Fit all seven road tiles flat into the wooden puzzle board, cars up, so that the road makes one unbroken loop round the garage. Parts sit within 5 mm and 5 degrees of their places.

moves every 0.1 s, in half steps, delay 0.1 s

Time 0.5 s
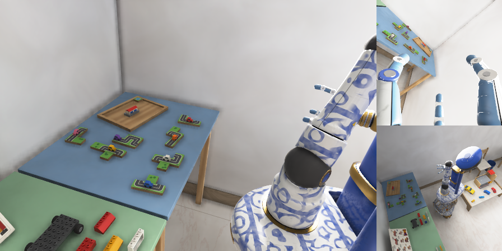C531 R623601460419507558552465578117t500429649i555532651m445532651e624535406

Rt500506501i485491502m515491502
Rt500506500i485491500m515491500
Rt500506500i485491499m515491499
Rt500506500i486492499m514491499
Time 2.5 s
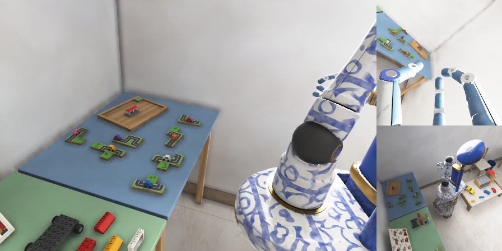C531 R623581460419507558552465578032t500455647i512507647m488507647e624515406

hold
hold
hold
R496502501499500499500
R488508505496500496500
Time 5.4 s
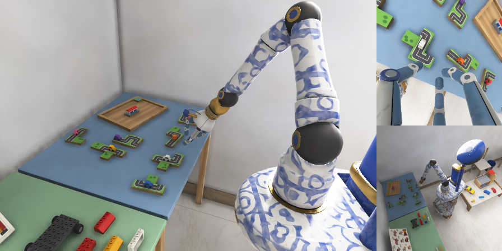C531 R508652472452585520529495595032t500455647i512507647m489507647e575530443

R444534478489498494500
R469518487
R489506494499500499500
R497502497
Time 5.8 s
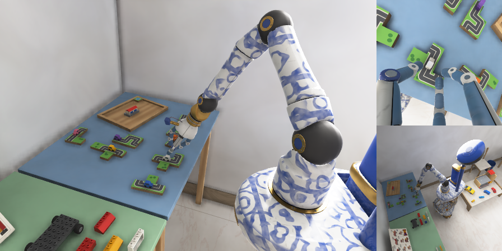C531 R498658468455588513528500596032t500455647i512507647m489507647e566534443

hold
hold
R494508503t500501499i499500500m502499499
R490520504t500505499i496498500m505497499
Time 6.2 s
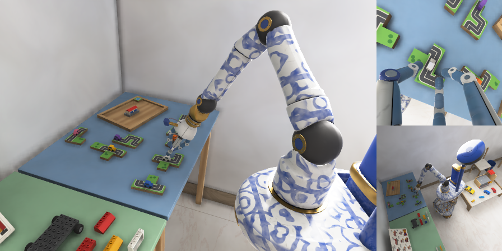C531 R497659467455588513528500596032t500455647i512507647m489507647e564534443

R490530504t500505500m505497500
R493534501500502500500t500505500i496497500
R496528501t500505500i496497500m504497500
R497522500t500505500i495497500m504498500
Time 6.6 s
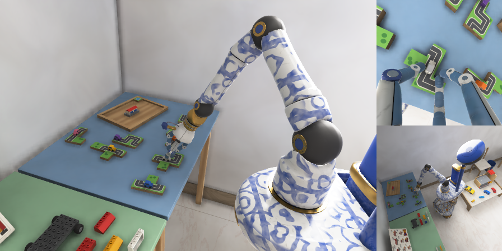C531 R495665468455588513529500596022t500461647i508504647m493504647e561540446

R500514497t500505500
R500508494t500505500m503499499
R499504493t500505500
R499500493t500505500
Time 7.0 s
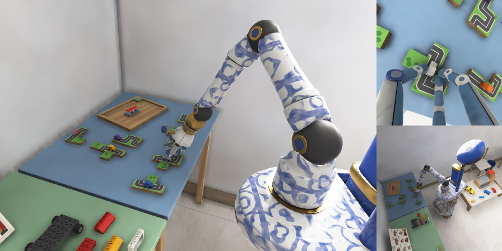C531 R495668467455588514529500596016t500467647i507503648m493502648e560541447

R499500496t500505500
Rt500505500
Rt500505500
Rt500501499
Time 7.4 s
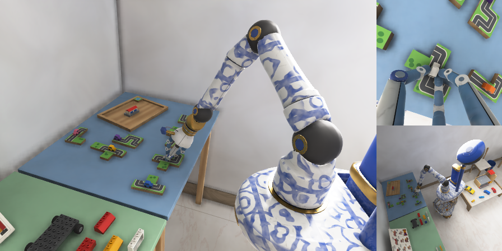C531 R495668467455588514529500596012t500473647i506503648m493502648e560541447

Rt500506498i489495494m511495494
Rt500511495i482491488m518491488
Rt500515494i478488484m523488484
Rm522489484
R500496500t500514494i478489484m523489484
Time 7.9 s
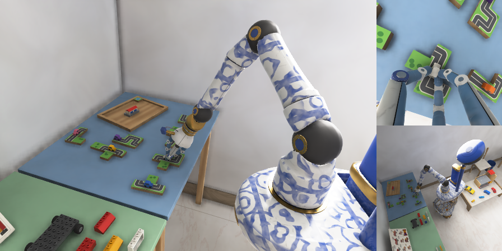C531 R495668467455588514529500596008t500475646i505501647m495501647e560541447

R500482500t500515494i477489483m523489483
R500464500
R500442500
R500430500
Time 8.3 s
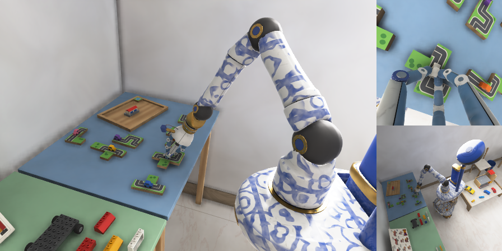C531 R495663467455588514529500596008t500475646i505501647m495501647e562536444

R500436497
R499452499
R499474501
hold
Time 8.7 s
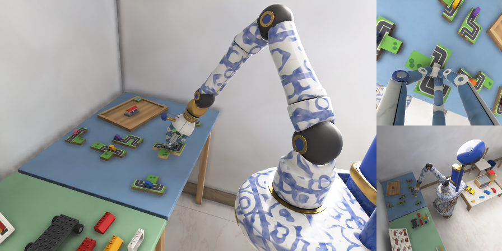C531 R495651467455588514529500596008t500475646i505501647m495501647e564528438

R500498500
hold
hold
B503494495
B508483486
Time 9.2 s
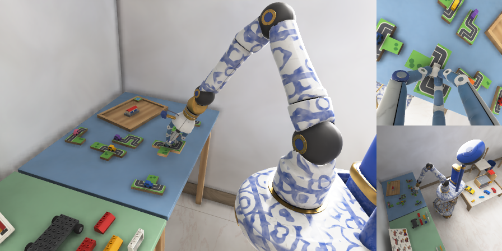C531 R495651467455588514529500596008t500475646i505501647m495501647e564528438

B513471477
B518460469
B522451462
B524445456
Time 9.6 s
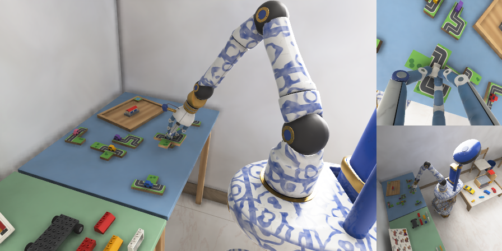C531 R495650488456588517537500593008t500475646i505501647m495501647e562528457

B525442454
B525441454
B524443456
B522448460
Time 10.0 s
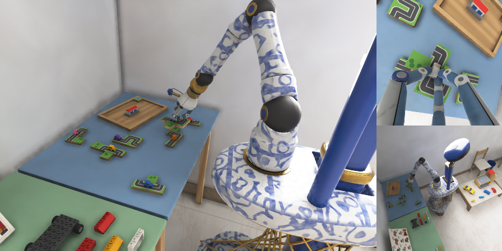C531 R501651526459588523548500587008t500475646i505501647m495501647e563528486

B519457466
B515468474
B510480483
B504491493
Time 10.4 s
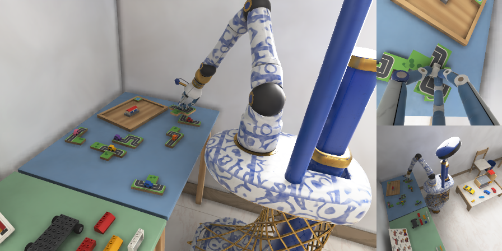C531 R507651551461588526556500583008t500475646i505501647m495501647e565528504

hold
hold
hold
hold
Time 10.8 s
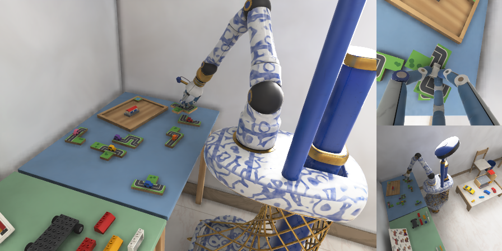C531 R508651553461588526557500582008t500475646i505501647m495501647e565528504

hold
R493498501
R480500508
R452500519
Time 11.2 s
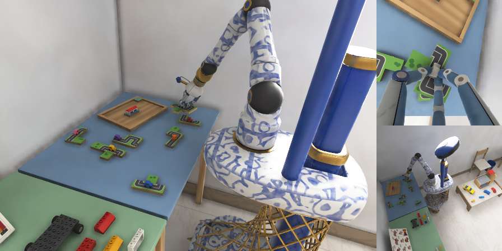C531 R507651553461588526557500582008t500475646i505501647m495501647e564529504

R425500531500498500500
R395498542
R373498551499498499500
R363498555
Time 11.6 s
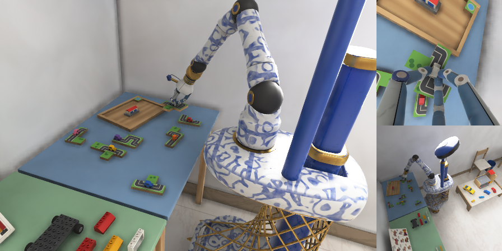C531 R490651560461589525556501583008t500475646i505501647m495501647e547535505

R362498556501498499500
R363498555503498500500
R366500552503498500500
R380504547503498500500
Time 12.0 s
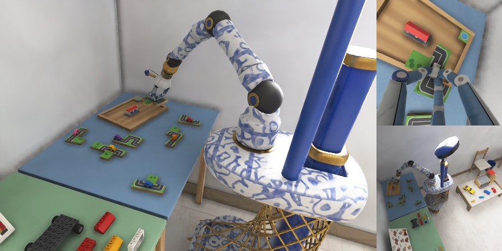C531 R461651572462589524554501584008t500475646i505501647m495501647e525551505

R402508541501498501500
R435514527
R465522515
R486520508
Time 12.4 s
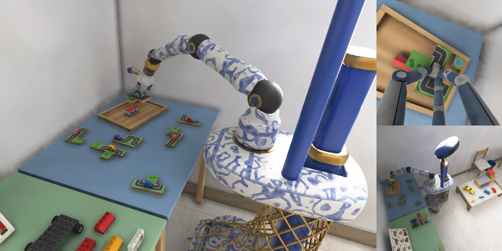C531 R443653579462590523553501585008t500475646i505501647m495501647e516570506

R496516504
R501510501
hold
R500500500
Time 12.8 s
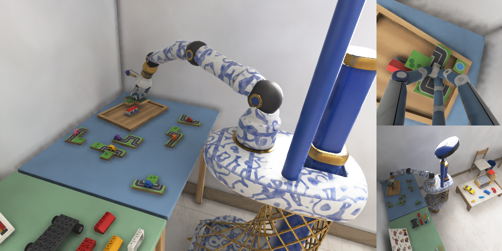C531 R442656580461589524553500585008t500475646i505501647m495501647e516572507

hold
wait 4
R501498501
hold
hold
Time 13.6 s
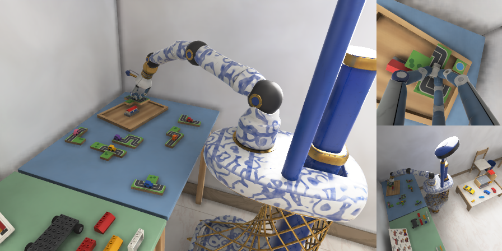C531 R442656580461589524553500585008t500475646i505501647m495501647e516572507

hold
R500502500501500499500
R499506499504500499500
R497508500504500499500
R497508500
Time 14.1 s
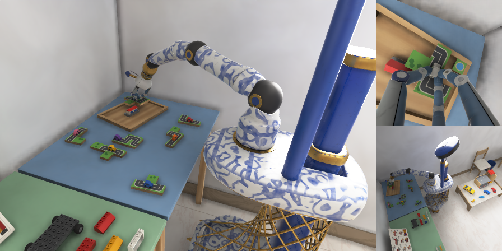C531 R442657580462589526553498585008t500475646i505501647m495501647e515573506

R496510501501502499500
R496510501
R496510501
R499512501
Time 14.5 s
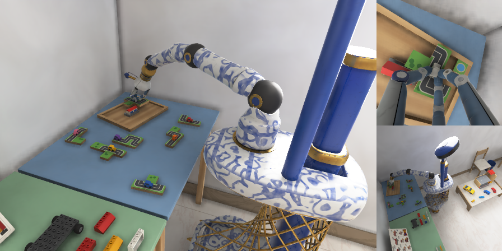C531 R441660580463589527554497584008t500475646i505501647m495501647e514576506

R500510500
R500510500
R500510500
R500512500
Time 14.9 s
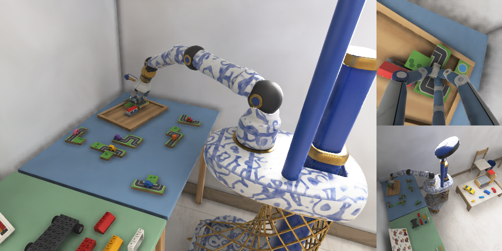C531 R441662580463589527554497584008t500475646i505501647m495501647e514577506

R501510499
R501506499
R501504499
R501504499
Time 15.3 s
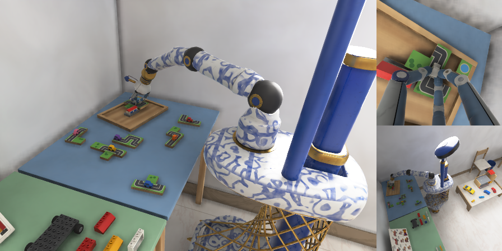C531 R441664580463589527554497584008t500475646i505501647m495501647e514578506

R501506499
R500508500
R499510499
R499508499
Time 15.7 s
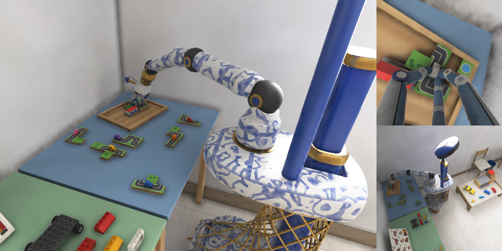C531 R441665580463589527554497584008t500475646i505501647m495501647e514580506

R500504500
hold
hold
Rt500507497i484492489m516493489
Rt500490500i504504500m497504500
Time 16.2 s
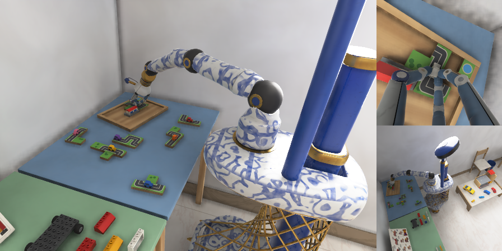C531 R441666580463589527554498584008t500475646i505501647m495501647e514580506

Rt500491500
Rt500491500m496504500
Rt500488500i504503500m496503500
Rt500488501m496503500
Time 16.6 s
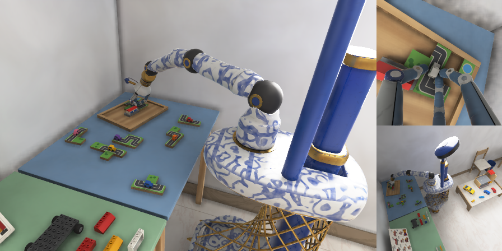C531 R441666580463589527554497584021t500465646i509505647m491505647e514580506

Rt500492501
Ri501501500
hold
hold
R500484500
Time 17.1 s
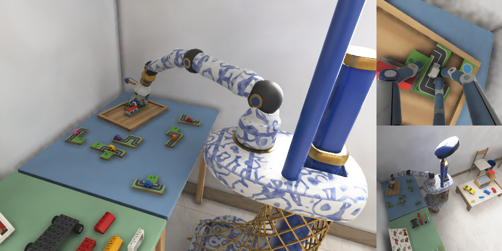C531 R441666580463589527554497584032t500455647i511506647m488507647e514580506

R500468500500502500500
R502454496
R505446490500504500500
R517454474497512497500
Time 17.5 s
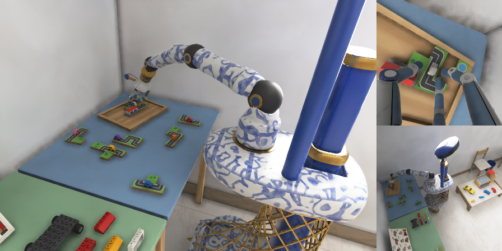C531 R441658579463589527555497583032t500455647i511507647m488507647e514572505

R530470453494522497500
R549486426493534501500
R565494405491546505500
R578498393490550512500
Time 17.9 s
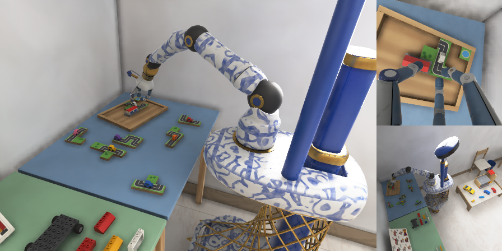C531 R451653565468589532573502569032t500455647i511507647m488507647e514551495

R584500388488552519500
R588502386483552523500
R588502386478552523500
R587502391475552515500
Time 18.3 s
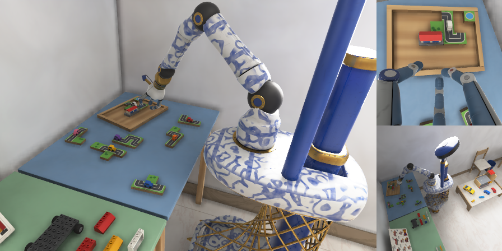C531 R466653545466587535589519541032t500455647i511507647m488507647e520536487

R585502395476552503500
R575504401482548489500
R567504414487546480500
R557502426494544476500e411512326
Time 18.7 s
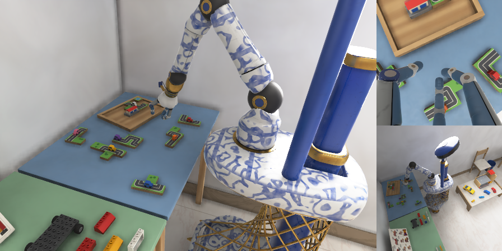C531 R485654521480592533598521500032t500455647i511507647m488507647e520525469

R551498434500542473500e413538316
R551500437503540470500e424558317
R554502432508544473500e443574322
R554508434512542478500e463576344
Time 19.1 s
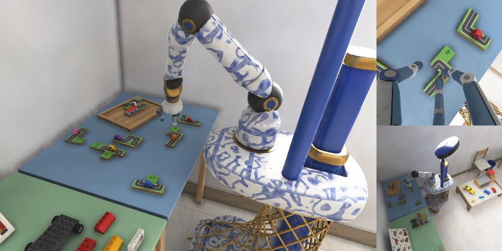C531 R497654507506593535596504471033t500455647i511507647m488507647e507533435

R542520451511530485500
R525530471506518492500
R512532489
R503526497
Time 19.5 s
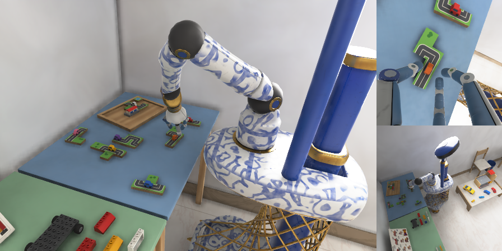C531 R503659500518591538590500457033t500455647i511507647m488507647e503542422

R500516500
hold
hold
hold
R497508500t500504500i496498500m504497500
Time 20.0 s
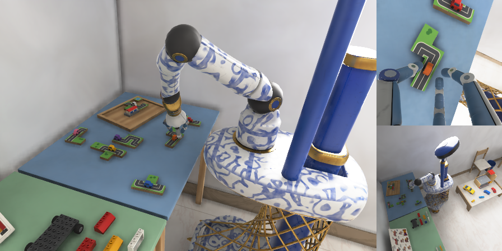C531 R503661500518591538590500457033t500455647i511507647m488507647e502544422

R494516500t500505500i495497500m505497500
R494524500t500505500i495497500m505497500
R496526498t500505500i495497500m506497500
R499522499t500505500
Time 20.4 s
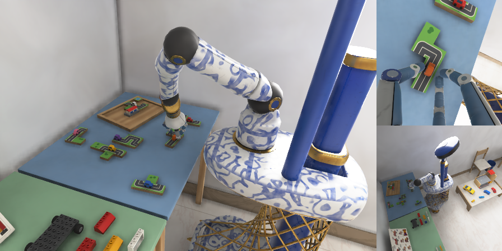C531 R502664500518591538590500457023t500459647i507504647m492505647e500546423

R500518500t500505500m504498499
R497512503t500505500
R494506503t500505500
R494502503t500506500
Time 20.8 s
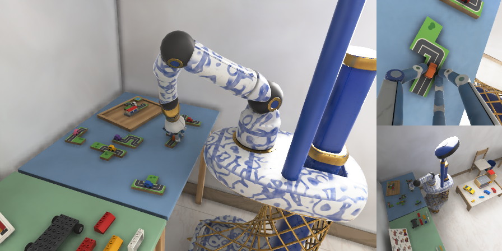C531 R502668500518591538590500457016t500466647i507503648m494503648e498549425

R496500501t500506500
R497500503t500506500
Rt500505498i489495494m510495495
R500500500t500508497i485492491m514492491
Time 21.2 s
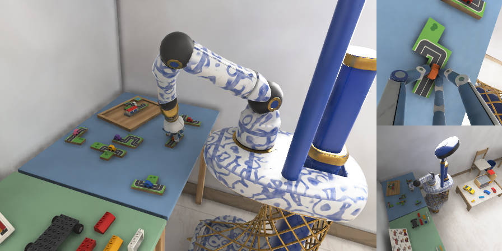C531 R501669501518591538590500457012t500473647i507503648m494503648e498549425

Ri485493491m514493491
Rt500508496i483493489m516493489
Rt500510495i481492487m519492487
Rt500511495i480491486m520491486
Rt500512496i479490486m521491486
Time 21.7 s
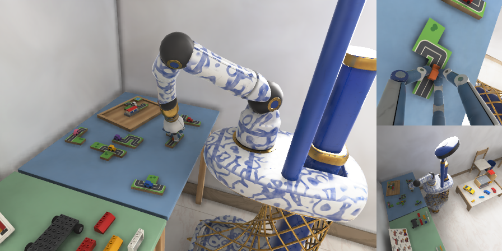C531 R501669500518591538590500457009t500474645i505500647m495500647e498549425

Rt500513496i478490485m522490485
Rt500514495i477490484m523490484
R500496500i476489483m523489483
R500482500t500515494i475489482m524489483
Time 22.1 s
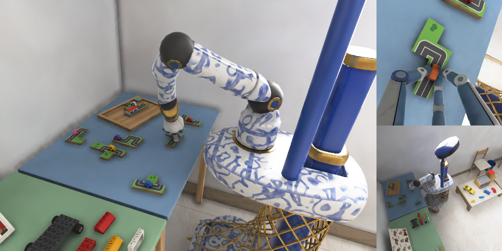C531 R501669500518591538590500457008t500474646i505500647m495500647e498549425

R500466500m524488482
R500444503t500516493i474488481m525488481
R495430507500498500500
R486430523501490499500t500518492i472487478m527487478
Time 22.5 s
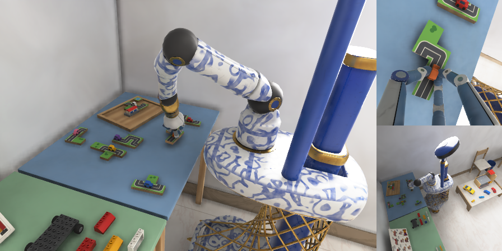C531 R501660501518591538590500457008t500474646i505500647m495500647e503543421

R473442544501478499500m528487478
R456466573501464499500
R445486597503454500500
R440496612503446500500
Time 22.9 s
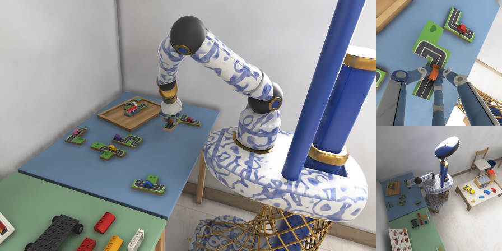C531 R494650512511591541597499475008t500475646i505500647m495500647e503538431

R438498619503442503500
R439498623503440503500
R442498626501440504500
R444498628501442504500
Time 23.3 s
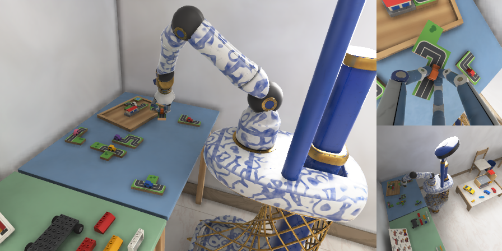C531 R481650537494590543599499516008t500475646i505500647m495500647e506535461

R443498631501442504500
R446498631501440504500
R450498632501440507500e573548653
R455496634501442507500e573570642
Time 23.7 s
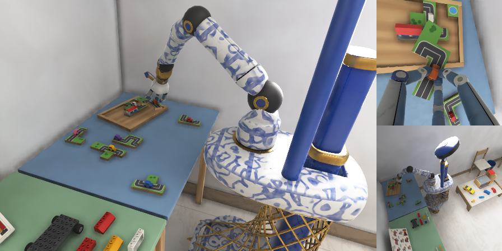C531 R470650560479590538587499550008t500475646i505500647m495500647e513540483

R459498630501446507500e560596624
R467512606501454507500
R478526580501466507500
R487536548500480506500
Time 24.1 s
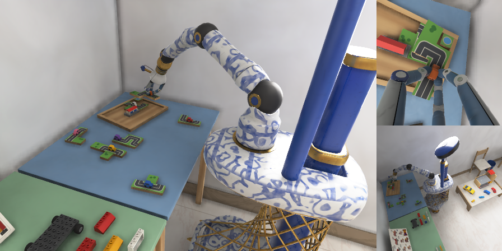C531 R461652587464590526560501580008t500475646i505500647m495500647e525564511

R493538522500490503500
R495530507
R499520501
R500512500501500504500
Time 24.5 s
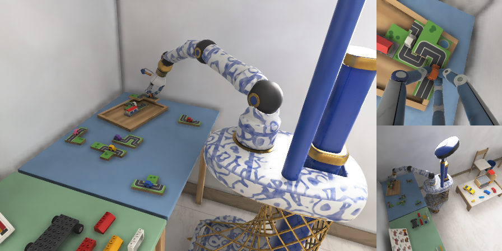C531 R460658592461589523554501584008t500475646i505500647m495500647e525573514

R500506500
R500502500
R499500499500500500500
hold
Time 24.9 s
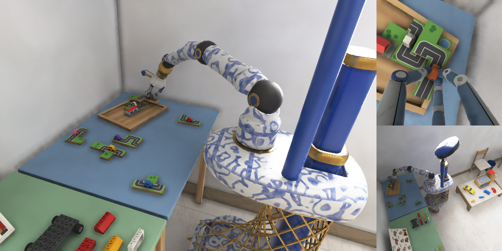C531 R460660592460589524554502584008t500475646i505500647m495500647e526573514

hold
hold
R500502500
R499506499504502499500
R499508499507504499500
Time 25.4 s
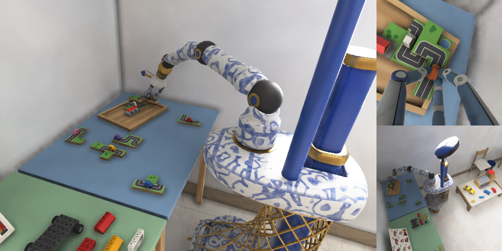C531 R459660592461589525554501584008t500475646i505500647m495500647e525573514

R499508499
R499510499503502500500
R499512499
R499510499
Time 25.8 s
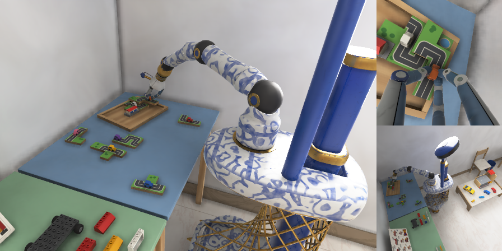C531 R459663592461588528556498583008t500475646i505500647m495500647e524573513

R500510500
R500510500
R500508497
R500504497
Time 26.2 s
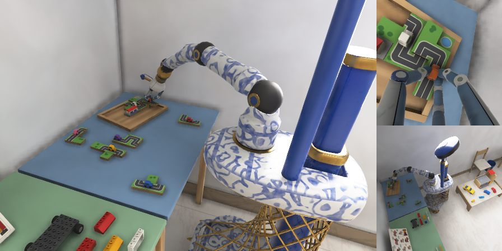C531 R459665592461588528556498583008t500475646i505500647m495500647e524574513

R500504497
R500506500
R499508501
R498508504
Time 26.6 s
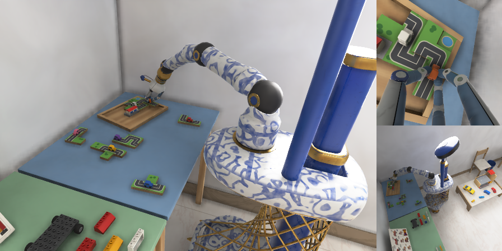C531 R459666592461588528556498583008t500475646i505500647m495500647e524575513

R500506503
hold
R500502500
hold
hold
